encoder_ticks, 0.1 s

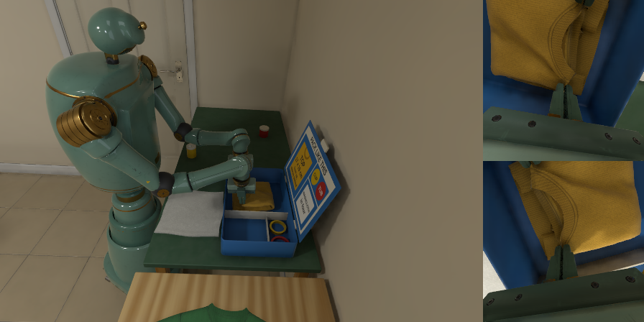R joints 33 -10 -13 76 141 121 68, 513 -78 811, 8 12 -99, 100 -5 8, 2. L joints 34 -8 -20 76 145 121 73, 508 58 815, 9 -10 -99, -100 -2 -9, 3. Torso joints 357. Base. Camera 473 -859 1597, 3 80 -59, 100 1 5
2420,1935,1895,2911,3654,3421,2820,2,2430,1954,1818,2914,3694,3421,2874,3,357,0,0,2048

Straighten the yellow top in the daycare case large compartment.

2409,1941,1887,2943,3646,3441,2814,0,2420,1961,1809,2946,3685,3443,2870,3,357,0,0,2048
